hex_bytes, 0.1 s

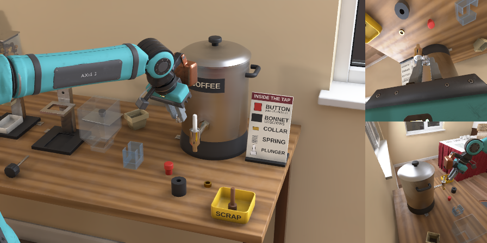R -24 727 1459, 26 90 36, -82 0 58, 19. Base. Camera 1731, -1 46 89, 100 2 0

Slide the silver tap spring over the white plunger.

75C7A87C0800800800DDE800800800
